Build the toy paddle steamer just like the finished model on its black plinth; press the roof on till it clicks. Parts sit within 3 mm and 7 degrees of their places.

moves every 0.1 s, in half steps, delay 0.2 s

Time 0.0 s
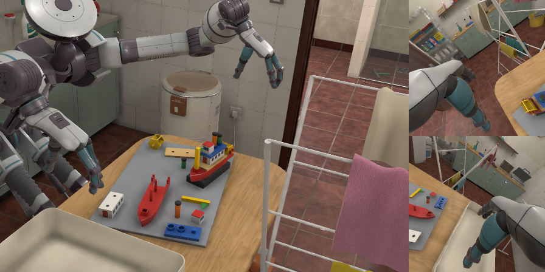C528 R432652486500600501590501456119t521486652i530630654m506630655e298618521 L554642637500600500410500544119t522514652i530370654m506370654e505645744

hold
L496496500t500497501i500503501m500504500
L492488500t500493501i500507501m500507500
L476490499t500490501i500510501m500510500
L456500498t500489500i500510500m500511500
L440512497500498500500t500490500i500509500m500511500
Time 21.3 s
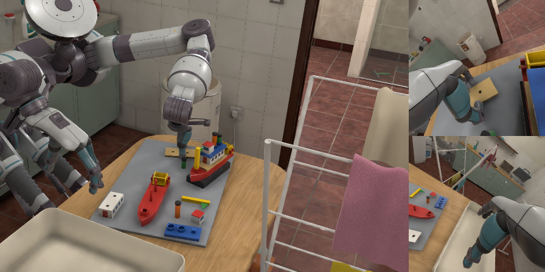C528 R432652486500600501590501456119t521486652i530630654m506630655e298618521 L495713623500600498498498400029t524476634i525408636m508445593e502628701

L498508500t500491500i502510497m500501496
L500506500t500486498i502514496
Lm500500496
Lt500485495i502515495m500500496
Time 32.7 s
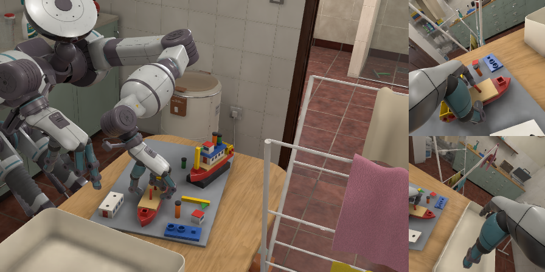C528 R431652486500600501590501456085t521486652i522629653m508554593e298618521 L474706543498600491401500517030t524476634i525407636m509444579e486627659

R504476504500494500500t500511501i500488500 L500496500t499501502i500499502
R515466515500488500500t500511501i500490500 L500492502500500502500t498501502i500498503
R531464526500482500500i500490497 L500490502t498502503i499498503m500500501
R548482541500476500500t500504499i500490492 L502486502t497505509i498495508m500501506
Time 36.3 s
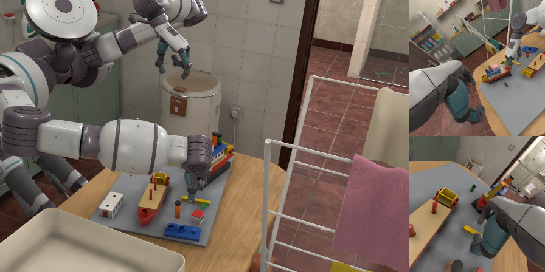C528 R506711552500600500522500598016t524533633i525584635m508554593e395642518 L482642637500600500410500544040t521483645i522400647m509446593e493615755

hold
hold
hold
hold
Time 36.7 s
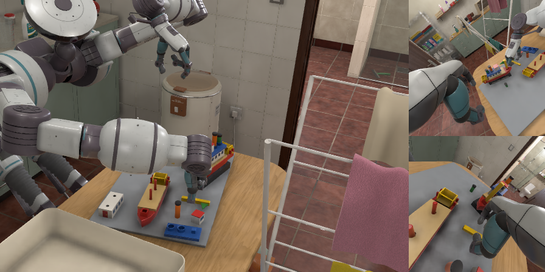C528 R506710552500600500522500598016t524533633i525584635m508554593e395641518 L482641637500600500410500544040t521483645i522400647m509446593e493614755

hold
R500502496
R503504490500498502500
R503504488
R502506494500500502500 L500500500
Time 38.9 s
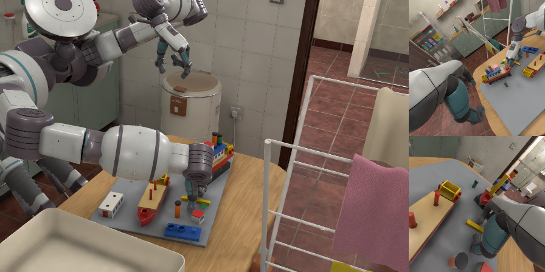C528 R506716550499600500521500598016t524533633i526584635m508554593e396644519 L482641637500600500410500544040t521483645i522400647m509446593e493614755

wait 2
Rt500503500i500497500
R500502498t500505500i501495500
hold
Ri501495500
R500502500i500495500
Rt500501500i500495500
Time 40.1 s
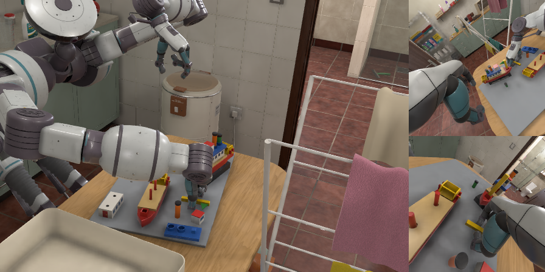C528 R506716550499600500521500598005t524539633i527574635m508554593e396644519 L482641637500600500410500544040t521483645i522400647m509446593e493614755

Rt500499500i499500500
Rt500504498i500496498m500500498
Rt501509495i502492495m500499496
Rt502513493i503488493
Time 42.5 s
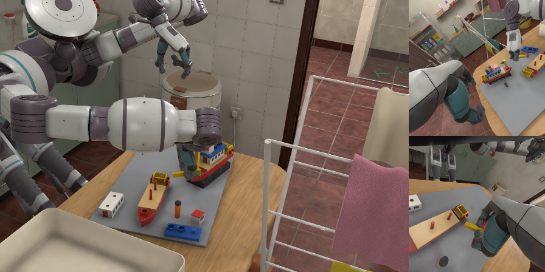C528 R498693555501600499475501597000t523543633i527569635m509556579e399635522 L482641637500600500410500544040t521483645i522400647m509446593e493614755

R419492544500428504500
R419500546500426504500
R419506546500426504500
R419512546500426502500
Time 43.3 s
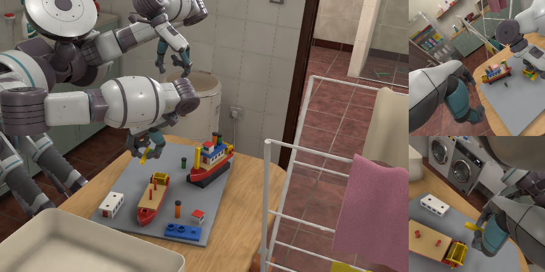C528 R462692575501600500401501516000t523543633i527569635m509556579e395629521 L482641637500600500410500544040t521483645i522400647m509446593e493614755

R475586513500450502500
R490564505500470502500
R498536502500486502500
R500516502500494500500
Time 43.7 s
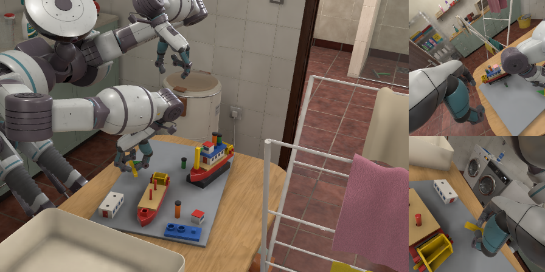C528 R453709580500600500404500474000t523543633i527569635m509556579e397633521 L482641637500600500410500544040t521483645i522400647m509446593e493614755

R500506502
hold
hold
hold
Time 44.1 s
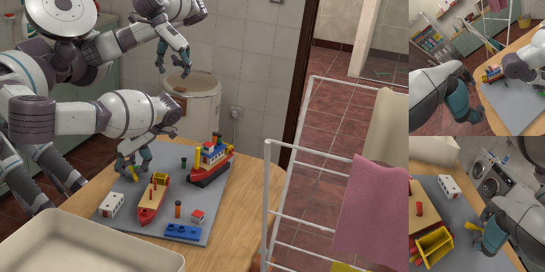C528 R453713580500600500405500470000t523543633i527569635m509556579e398635522 L482641637500600500410500544040t521483645i522400647m509446593e493614755

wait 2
R500502500e500508498
R500506498
R500510498
R500508500
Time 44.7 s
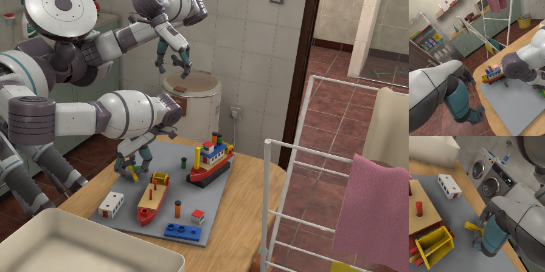C528 R453713580500600500405500470000t523543633i527569635m509556579e398636521 L482641637500600500410500544040t521483645i522400647m509446593e493614755

R500508502t504513495
R500506502
R500506500
hold
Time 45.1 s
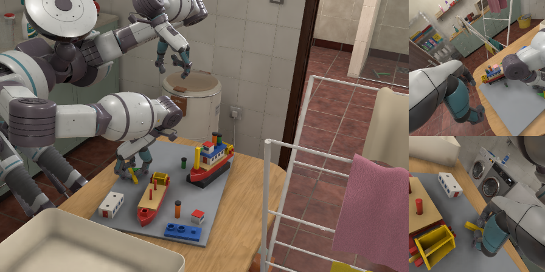C528 R453715580500600500405500470000t524542633i527569635m509556579e399637521 L482641637500600500410500544040t521483645i522400647m509446593e493614755

R500500500
hold
hold
hold
hold
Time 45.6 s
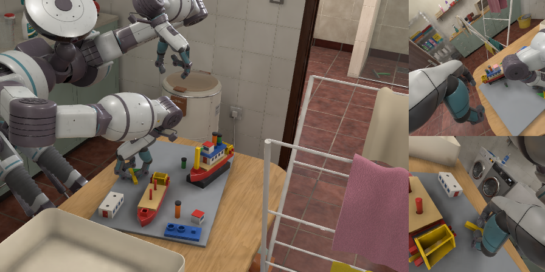C528 R453715580500600500405500470000t524542633i527569635m509556579e399637521 L482641637500600500410500544040t521483645i522400647m509446593e493614755

hold
Rt502508496i502492495 Lt501498496i500502496
R500498498t500502499i500498499 Lt502494490i501506490
Rt500499500i500501500 Lt502492489i502508489
R500496500 Lt502490492i502509492
Rt500499500i500501500 Lt501490497i502509497
R500494500t500499500i500501500 Lt500499500i500502499m500500499
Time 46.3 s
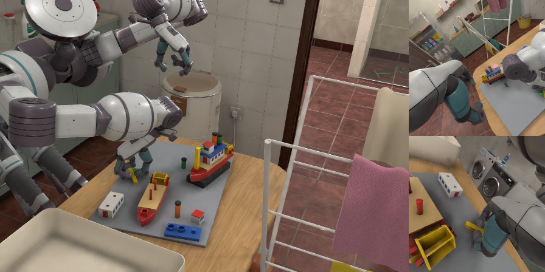C528 R453715580500600500405500470002t524541633i527571636m509556579e399637521 L482641637500600500410500544028t523476635i524408637m509446593e493614755

R500484500t500496500i499504500 Lt500506501i500501500m499500500
R500470500500502500500t500491501i498510499m500499505 Lt500504499i500502500
R498452500500522500500t500493500m500500507 Lt500497499m500500501
R496436498500544500500t500497500i499506500m500500507 Lt500497499i500503500
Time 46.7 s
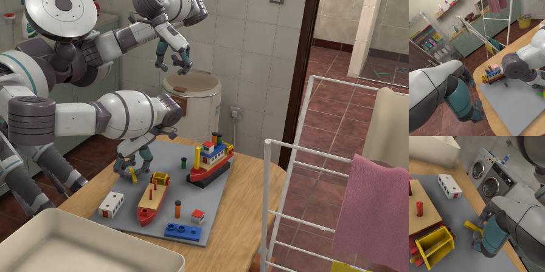C528 R453712580500600500405500470006t524538633i527574636m509556579e398636521 L482641637500600500410500544024t524474634i525413635m508446592e493614755

R492432492500558500500t500501499m500500507e461478486 Lt500495500
R487434485502566500500t500502500m500499506
R483440479502570500500m500499505 Lt501495499i501505498m500500498
R479444475502570500500 Lt500501500i500500501m500500499
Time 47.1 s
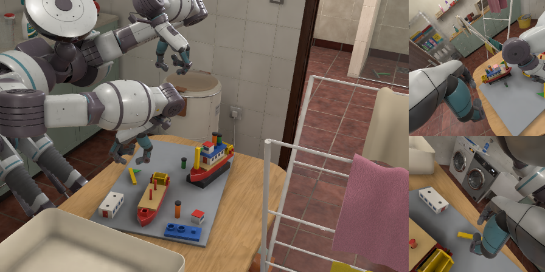C528 R452699579501600499400501503014t524534633i526582635m509555589e393630520 L482641637500600500410500544019t524470633i525416635m509446593e493614755

R475452475502570500500 Lt500501500i500499500
R475456473502572500500m500500501 Lt500500501m500500501
R476460471502572502500e411506473 Li500499500
R474462468502570500500
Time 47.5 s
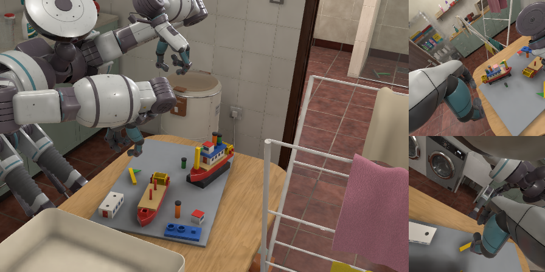C528 R448688574501600499415501552012t524535633i526582636m509554592e378626515 L482641637500600500410500544017t524469633i526417635m509446592e493614755

R472466468502570500500
R472466470502570500500
R472468470502570498500
R472470470502568498500 L498498498
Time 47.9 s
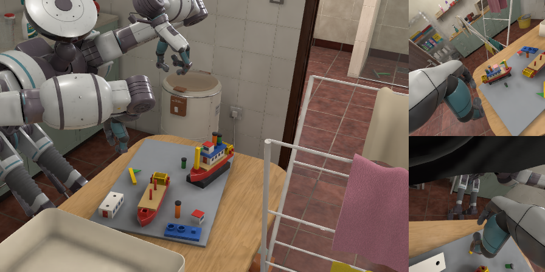C528 R442680568500600499453501588012t524535633i526582636m509554593e358627510 L482641637500600500410500544016t524468634i526416635m509446593e493614755

R472472470502568498500 L493496486500496500500
R472472468502570500500 L484498469500492500500
R472472468502570500500e404538501 L471520442500488500500
R472472468500568498500e408546503 L460546420500482500500
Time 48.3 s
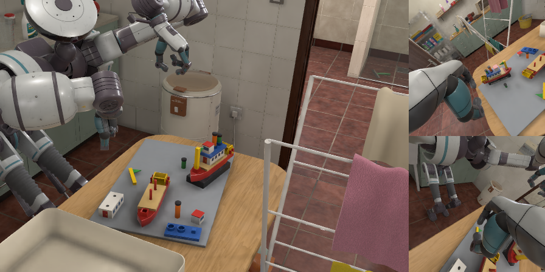C528 R436673562500600499502501600012t524535633i526582636m509554593e337631508 L481641635500600500409500542016t524468634i526416635m509446593e493613754

R472474466500568498500 L455564407502476500500
R472474466502570498500 L455570407502472498500e506476364
R470472468502570498500 L455574411500470498500e498482362
R468472468500568498500 L455576413498468498500e492490361
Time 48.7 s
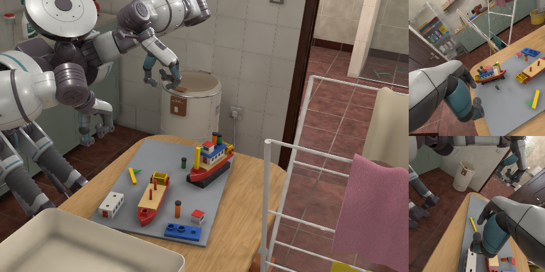C528 R431668556499600499546501589012t524535633i526582636m509554593e317639509 L474649620500600500405500531016t524468634i526416635m509446593e496609733

R468472468498568498500 L457578415500468500500
R468472466500570500500 L459580418500468500500
R468472466500570500500 L460586420500468498500
R466472464500568500500 L462592426500470498500e473522376
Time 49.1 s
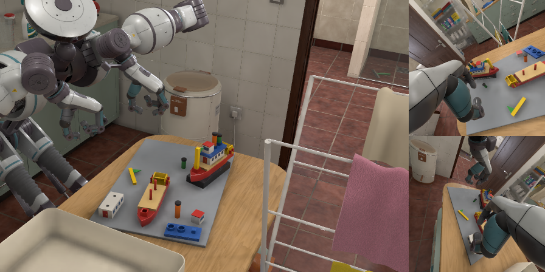C528 R423661548500600500588500548012t524535633i526582636m509554593e302649512 L463667599500600501400500504016t524468634i526416635m509446593e494607703

R462470462498568498500 L468598436498472500500e460498396
R460470460498568500500 L473602448498474500500e465512408
R458470458498566500500 L482600465498478500500e482540425
R462478460498558500500 L491598481500482500500e495550446
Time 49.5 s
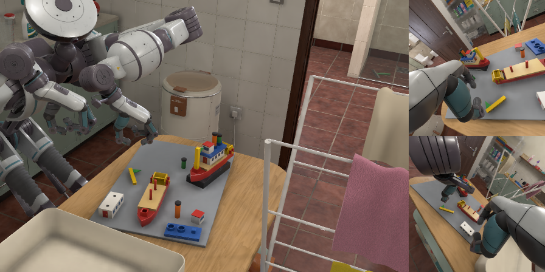C528 R416655539500600501600500498012t524535633i526582636m509554593e295657514 L456688584500600500402500482016t524468634i526416635m509446593e488610676

R472492470498544502500 L498574492498488500500
R483506481498528502500 L500546498
R490508491498514502500 L500522500
R496506498500506502500 L500508502500500500500
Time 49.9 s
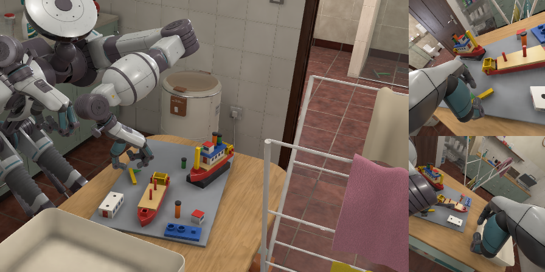C528 R409652532501600501592499460012t524535633i526582636m509554593e292660515 L454706580500600500405500470016t524468634i526416635m509446593e486619663

L500502500
L500502500
R500500500
hold
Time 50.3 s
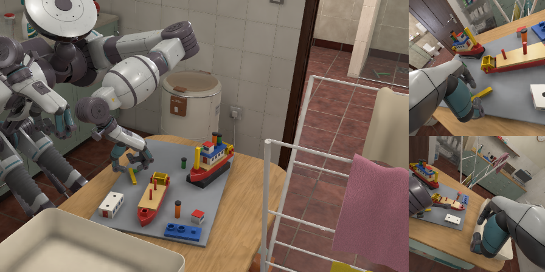C528 R408653531500600500590500456012t524535633i526582636m509554593e292661515 L454708580500600500405500470016t524468634i526416635m509446593e486621662

hold
L502500498
L504504494500498500500
L504506494
L502508496
L500510498500500498500
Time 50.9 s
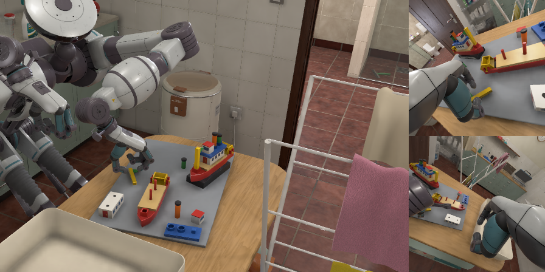C528 R408653531500600500590500456012t524535633i526582636m509554593e292661515 L454708580500600500405500470016t524468634i526416635m509446593e486621662

L498510500
L498510500
L500510500
L502510500
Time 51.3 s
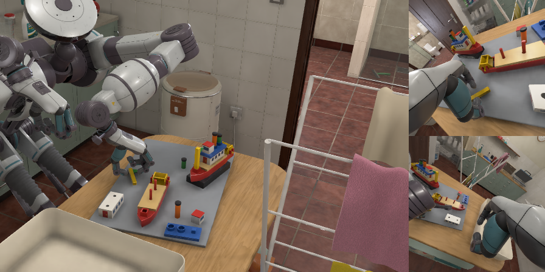C528 R408653531500600500590500456012t524535633i526582636m509554593e292661515 L454710579501600500405501469016t524468634i526416635m509446593e486622661

L502510500
L500508500
L500508502
L500508502
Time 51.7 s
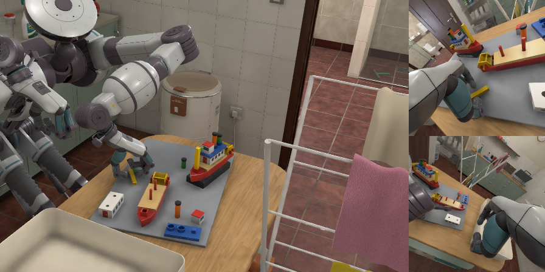C528 R408653531500600500590500456012t524535633i526582636m509554593e292661515 L454713579501600500405501469016t524468634i526416635m509446593e486624661

L500506500
L500506500
L500506500
L500506500
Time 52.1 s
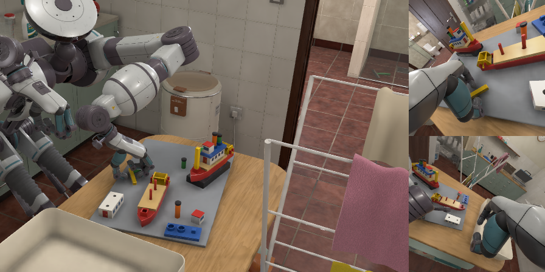C528 R408653531500600500590500456012t524535633i526582636m509554593e292661515 L454714579501600500405501469016t524468634i526416635m509446593e486625660

L500506500
L500500500
hold
hold
hold
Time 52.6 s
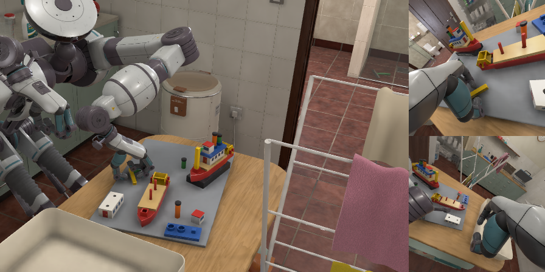C528 R408653531500600500590500456012t524535633i526582636m509554593e292661515 L454715579501600500405501469016t524468634i526416635m509446593e486625660

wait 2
Lt500498499i500501500
Lt500495499i500505500
L500502500t500495500
Li501505500
Li501505500
Lt500499500
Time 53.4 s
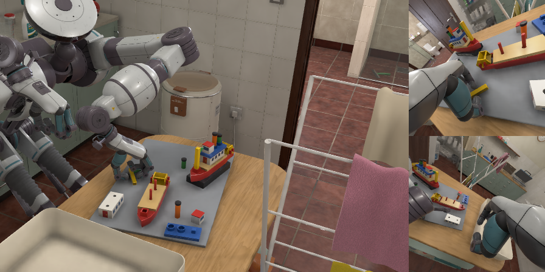C528 R408653531500600500590500456012t524535633i526582636m509554593e292661515 L454715579501600500405501469012t524465633i526419635m509446593e486625660

Lt500498500i500504501
Lt500497500i500504501
Lt499496500i500505501
Lt500496500i501505500
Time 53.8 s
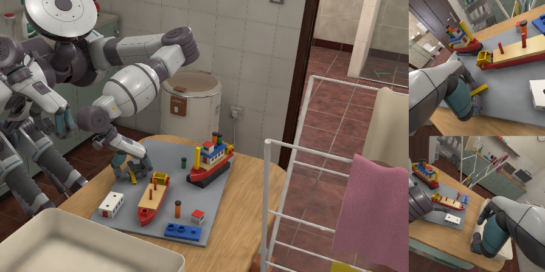C528 R408653531500600500590500456012t524535633i526582636m509554593e292661515 L454715579501600500405501469007t524462633i527424635m509446593e486625660

Lt500496500i501505500
Lt500499499i500502499
Lt501494496i501507496m500500497
L498504498t501489494i502511493m500501496
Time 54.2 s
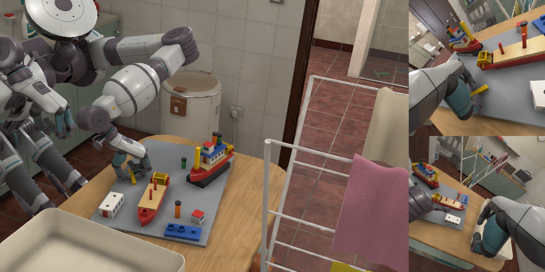C528 R408653531500600500590500456012t524535633i526582636m509554593e292661515 L455715579501600500405501469000t524458634i527429636m509446593e486625660

Lt502488494i503512493m500500496
Lt502487495i503513494m500500496
Lm500500496
Lm500500496
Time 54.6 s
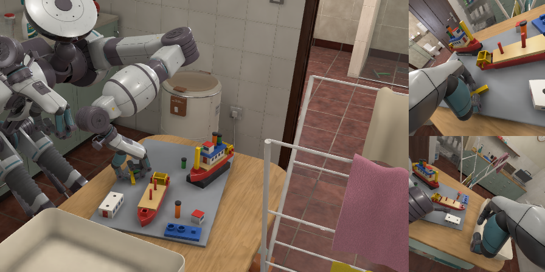C528 R408653531500600500590500456012t524535633i526582636m509554593e292661515 L454715579501600500405501469000t524457632i528430635m509446589e486625660

Lt501488494m500500496
hold
Lm500500496
hold
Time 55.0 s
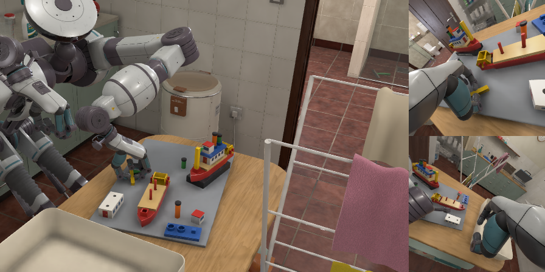C528 R408653531500600500590500456012t524535633i526582636m509554593e292661515 L454715579501600500405501469000t525456633i530430635m509446585e486625660

hold
Lt502488494m500499498
L500500500
L500490500
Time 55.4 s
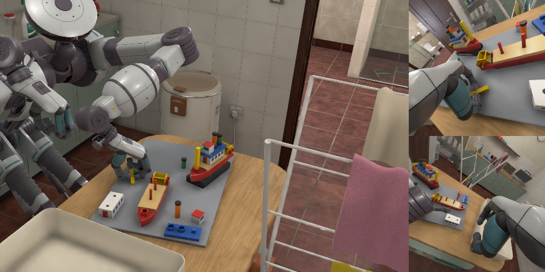C528 R408653531500600500590500456012t524535633i526582636m509554593e292661515 L454715579501600500405501469000t525456633i530430635m509446580e486625660

L500480500
L500484504
L498494508
L498500508
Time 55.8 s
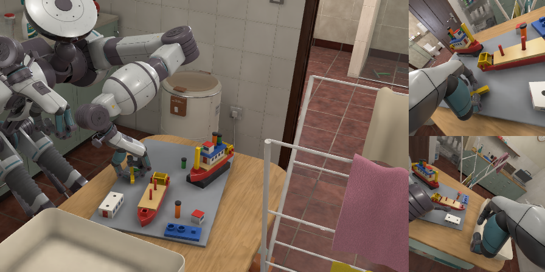C528 R408653531500600500590500456012t524535633i526582636m509554593e292661515 L454712579501600500405501469000t525456633i530430635m509445579e486624661

hold
hold
hold
hold
hold
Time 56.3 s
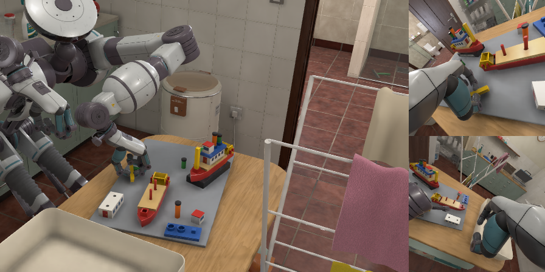C528 R408653531500600500590500456012t524535633i526582636m509554593e292661515 L454712580501600500405501469000t525456633i530430635m509445579e487624661

hold
L500502500
L500506500
L500510500
L500510500
L500508500
L500506500t503488494i499513492m500499500
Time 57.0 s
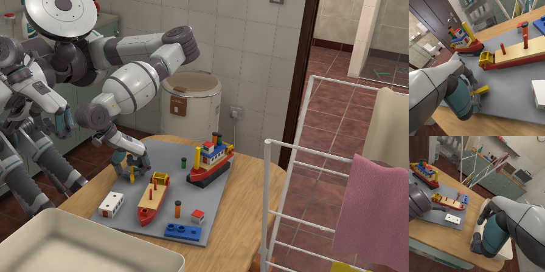C528 R408653531500600500590500456012t524535633i526582636m509554593e292661515 L454713580501600500405501469000t525456633i530430635m509445579e487625661

L500506500
hold
L500504500i502512493
L500500500
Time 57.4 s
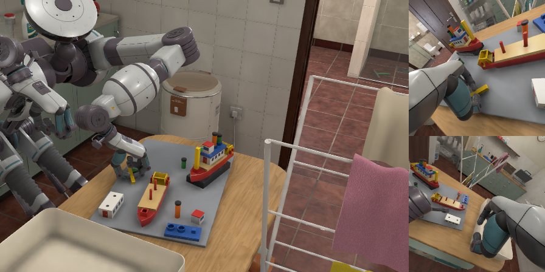C528 R408653531500600500590500456012t524535633i526582636m509554593e292661515 L454715580501600500405501469000t525457633i527430635m509444579e487626661

hold
hold
hold
hold
hold
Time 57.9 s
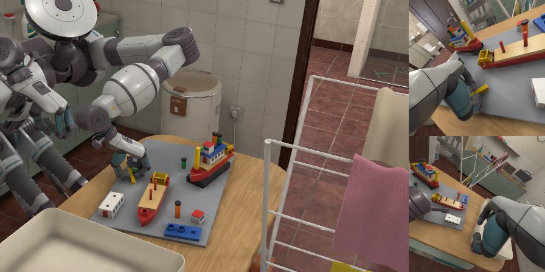C528 R408653531500600500590500456012t524535633i526582636m509554593e292661515 L454715580501600500405501469000t525457633i527430635m509444579e487626661

Lt501493497i501506497
L500498500t500499500i500501500
Lt500501500i500499500
L500496500
Lt500501499i500499499
L500494500t501501500
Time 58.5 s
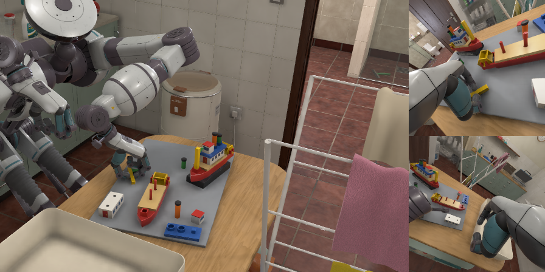C528 R408653531500600500590500456012t524535633i526582636m509554593e292661515 L454715580501600500405501469001t525458633i527430636m509444579e487626661

L500484500t500505500i499495500m500500501
L500472500502506500500t500510501i499489500m500501506
L500472500506524502500t499510502i498488500m500500507
L500480498510546503500t499504500i499493500m500500507
